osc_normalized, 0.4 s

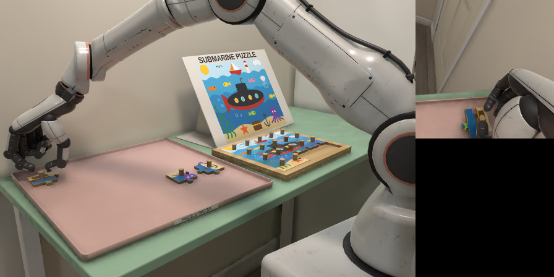R 727 402 27, 0 0 -100, 54 84 0, 10, tips 25 45 155, 25 89 156, 8 62 105, -14 57 94, -31 55 84. Base. Camera -204 538 374, 80 -53 -30, -55 -83 -1

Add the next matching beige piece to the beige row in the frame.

[0.007, -0.005, -0.052, 0.000, 0.000, 0.000, 0.86, 0.000, 0.000, 0.000, 0.000, 0.000, 0.000, 0.000, 0.000, 0.000, 0.000, 0.000, 0.000, 0.000, 0.000, 0.000, 0.000, 0.000, 0.000]
